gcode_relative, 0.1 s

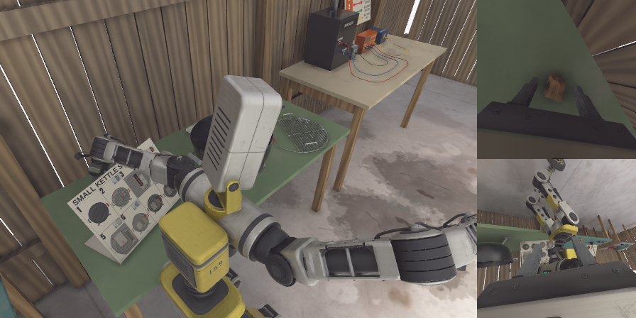R 272 -390 1057, -47 54 -69, -75 -66 0, 59. L -65 787 777, -22 22 -95, 72 70 0, 69. Base. Camera -318 -426 1773, 53 55 -64, 72 -70 0

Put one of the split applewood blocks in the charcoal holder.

T2 G91 G1 X0.3 Y0.3 Z-3.7
